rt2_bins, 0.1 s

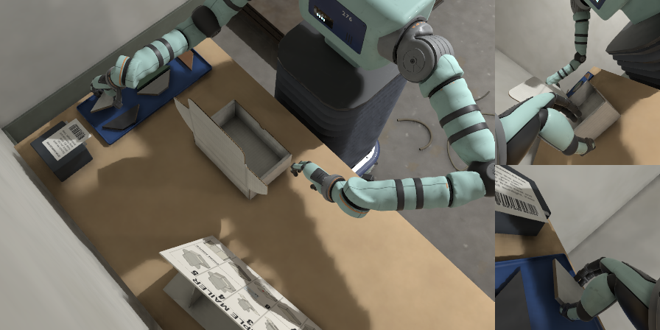R 604 -388 840, 1 -2 -100, 42 -91 2, 40, tips 13 13 104, 17 65 105, 3 66 105. L 394 218 953, 2 -26 -97, -8 96 -26, 40, tips 12 -13 105, 17 -66 105, 3 -65 105. Base. Camera 853 487 2194, -28 -29 -92, -74 67 1

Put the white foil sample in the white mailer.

0 119 135 134 127 128 150 175 128 128 128 128 128 128 128 128 128 128 128 128 128 128 128 128 128 128 128 128 128 128 128 128 128 128 128 128
